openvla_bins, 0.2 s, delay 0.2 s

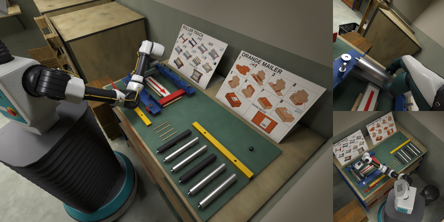R -138 -292 1164, -7 54 84, -58 -70 41, 21, tips 14 30 124, 24 66 125, 6 66 126, -10 43 56, -22 42 50. Base. Camera 757, -6 -68 -73

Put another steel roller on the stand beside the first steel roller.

129 133 133 126 128 128 17 128 128 128 128 128 128 128 128 128 128 128 128 128 128 128 128 128 128
